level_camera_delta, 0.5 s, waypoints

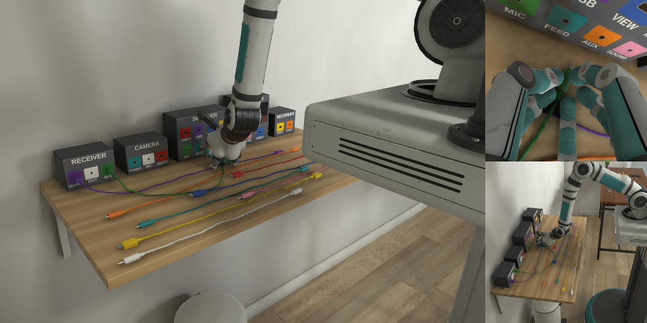R -68 392 1007, -29 66 70, 96 23 18, 21, tips 0 -18 147, 18 -6 147, 11 15 147, -9 16 146, -17 -7 146. Base. Camera 1336, 0 38 93, 100 -1 0

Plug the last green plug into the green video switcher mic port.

R500508501500500500480t500511498i488504497m492490497r505490498l511505497 B500500500
